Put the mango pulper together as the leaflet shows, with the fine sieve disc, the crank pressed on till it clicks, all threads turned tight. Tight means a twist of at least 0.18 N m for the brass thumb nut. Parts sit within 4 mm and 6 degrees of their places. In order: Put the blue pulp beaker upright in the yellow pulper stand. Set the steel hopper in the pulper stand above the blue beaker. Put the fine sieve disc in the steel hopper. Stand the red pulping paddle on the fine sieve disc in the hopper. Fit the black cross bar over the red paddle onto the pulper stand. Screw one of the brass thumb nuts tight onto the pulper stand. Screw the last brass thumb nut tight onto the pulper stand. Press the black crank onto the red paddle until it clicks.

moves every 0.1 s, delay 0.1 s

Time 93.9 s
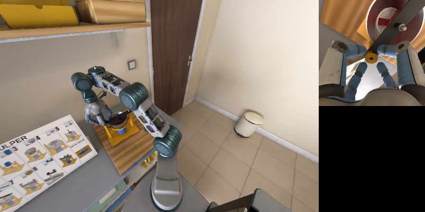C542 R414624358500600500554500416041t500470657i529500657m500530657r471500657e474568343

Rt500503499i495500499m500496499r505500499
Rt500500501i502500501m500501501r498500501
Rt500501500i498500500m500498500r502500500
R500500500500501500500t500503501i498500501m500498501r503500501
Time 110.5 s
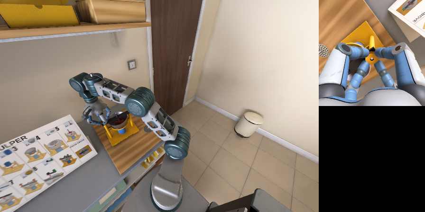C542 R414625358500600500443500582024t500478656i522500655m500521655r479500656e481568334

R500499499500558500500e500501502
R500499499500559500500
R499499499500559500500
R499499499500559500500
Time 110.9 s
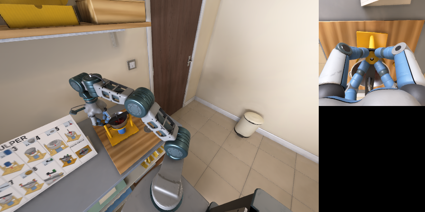C542 R414625358500600500516500599024t500478656i522500655m500521655r479500656e481569334

R500499499501559501500
R499500499501558500500e502497498
R499499499500558500500e506498505
R500499500500559500500t500504499m499492497
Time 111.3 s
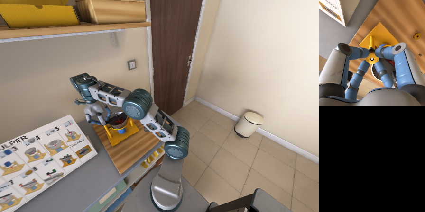C542 R414625358500600500586500551024t500479656i522500655m500521655r479500656e480569332

R500499500500557500500m499492497e491500494
R500499500500547500500m499493497
R500499500501534500500m499493497
R500499500501519500500
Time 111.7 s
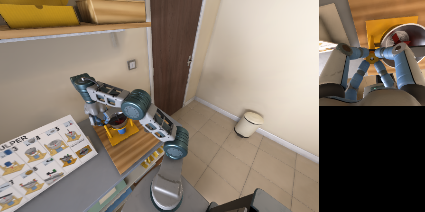C542 R414625358500600499596500473024t500478656i522500655m500521656r479500656e478570331

hold
hold
hold
hold
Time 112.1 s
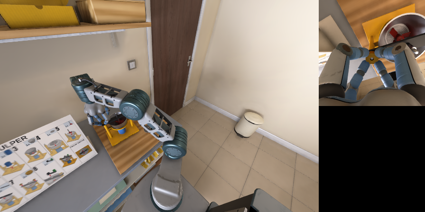C542 R414625358500600500591500458024t500478656i522500655m500521656r479500656e477569331

hold
hold
R500498500
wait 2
Rt500502499i496500499m500496498r504500498
R500499500500499500500t500500499i501500500m500500499r501500500
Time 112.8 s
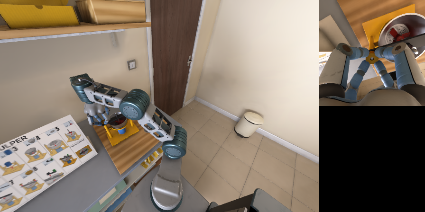C542 R414625358500600500591500458024t500478656i522500656m500521656r479500656e477569331

R500499500500498500500t500498500i502500500m500502500r498500500
R500498500500495500500t500496500i504500500m500504500r496500500
R500497500500486500500t500488501i511500500m500511501r488500500
R501497500500474500500i510500501m500511501r488500501
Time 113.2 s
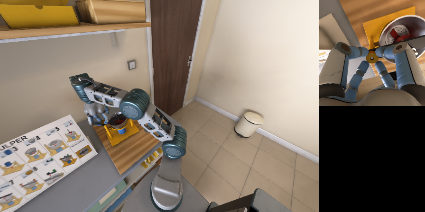C542 R414625358500600500593500464030t500475656i525500656m500524656r476500656e477568331

R501497500500459500500
R500497500500448500500i504500501m500504501
R500498500499443500500m500502501
R500500500499442500500
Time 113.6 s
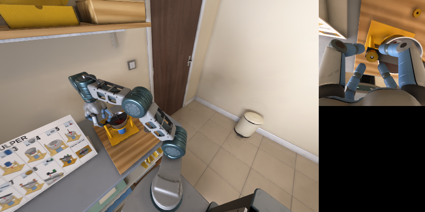C542 R414623358500600500596500528050t500465657i534500657m500534657r466500657e480566332

R500499500500442500500t500499500
R500498501500442500500
R499499501500442500500r499500500
R500501501500442500500
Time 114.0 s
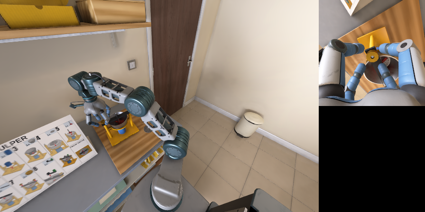C542 R414623358500600500540500591052t500465657i535500657m500535658r466500657e481568334

R501501500500442500500
R500501499500442500500
R500501499499442500500
R500501500499442500500
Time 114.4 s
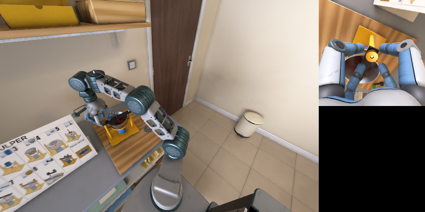C542 R414623358500600501456499590052t500464657i535500657m500535658r465500657e481568337

R500501500500442500500
R500500500500442500500
R500500500500442499500
R500501500500442499500
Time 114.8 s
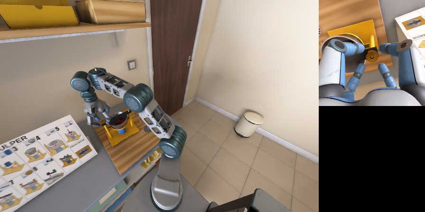C542 R414623358500600500401500513052t500464657i535500657m500535658r465500657e478567341

R500500500500442499500
R500500500500442500500
R500500499500442500500
R500500500500442499500e493499502
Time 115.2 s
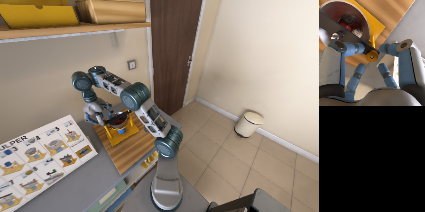C542 R414623358499600500419500441052t500464657i535500657m500535658r465500657e475567342

R500500500500443499500e499499499
R500501499500442499500t500504500i496500500m500495500r504500500e501500499
R501501500500442500500e502501500
R500501500500444500500t500504501m500495500e501502500
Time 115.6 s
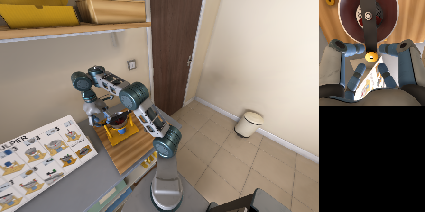C542 R414624358500600500493500400048t500466657i533500657m500533658r466500657e474567343

R500503500500454500500t500504501i496500501m500496500r504500501
R500504500500466500500t500501500i498500500m500497499r502500500e499504502
R500503501500482500500t500505498i492500498m500492497r507500498e502503501
Rt500501500i499500500m500499500r502500500
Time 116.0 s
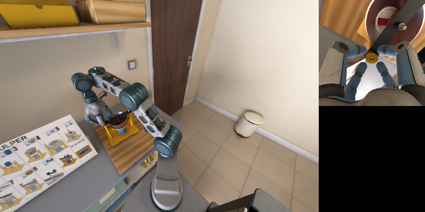C542 R414625358500600500551500414039t500470658i530500657m500528657r470500657e474568343

Rm500501501
R499500499500500500500i502500501
hold
Rt500506500i495500500m500496500r505500500
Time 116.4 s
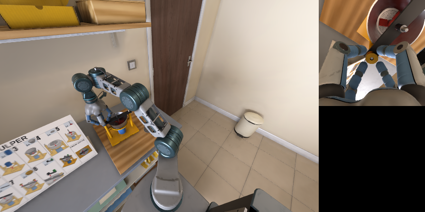C542 R414625358500600500553500415037t500471658i528500657m500528657r472500657e474569343

Rm500495500
R500500500500503500500t500506500i495500500m500495500r505500500
R500500500500511500500t500506500i495500500m500495500r505500500
R500500500500522500500t500501499i495500500m500495500r505500500
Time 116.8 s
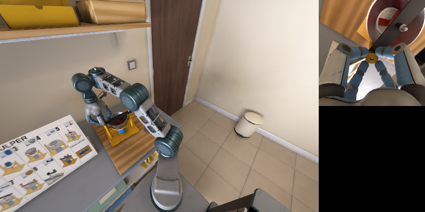C542 R414625358500600500547500412026t500478658i523500658m500523658r477500657e474569343

R501500500500536500500t500500499i499500500m500498500r505500500
R501500500500547501500t500505498i496500498m500497498r503500498
R501500500500552501500t500508497i492500496m500493496r507500496
R501500500500553500500t500511496i487500494m500488494r512500494
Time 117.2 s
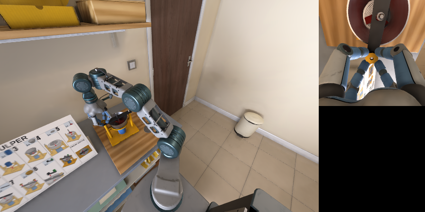C542 R414625358500600500495500400024t500478658i522500658m500521658r478500658e477569342

R501499499500553499500r513500494
R501499499500553500500
R501499499500552500500
R501499499500552500500
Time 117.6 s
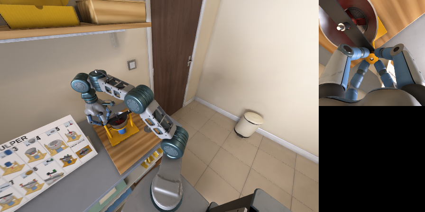C542 R414625358500600500419500441023t500479657i521500657m500521657r479500657e480569339

R500499499500553500500
R501499498501553500500
R500499498501553500500
R500499498500552500500
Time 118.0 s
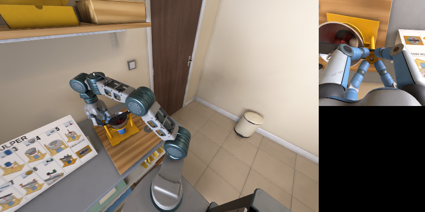C542 R414625358500600500400500506023t500479657i521500657m500521657r479500657e482569336

R500499498500552500500
R500499498500551500500e500498498
R500498498500540500500
R500499498500529500500
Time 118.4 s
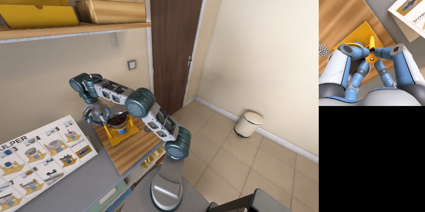C542 R414625358500600500436500577023t500479657i521500657m500521657r479500657e481569334

R500499498500524500500
R500498498500523500500
R500499498500522500500
R500499498500522500500
